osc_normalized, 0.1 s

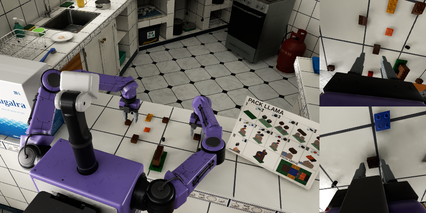R 648 -253 36, 0 0 -100, 8 -100 0, 46. L 526 80 142, 0 0 -100, 8 -100 0, 45. Base. Camera -381 -397 1084, 72 25 -65, 34 -94 2

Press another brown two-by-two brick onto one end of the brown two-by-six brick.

[-0.001, 0.000, -0.006, 0.000, 0.000, 0.000, 0.01, 0.000, 0.000, 0.000, 0.000, 0.000, 0.000, 0.03, 0.000, 0.000, 0.000]
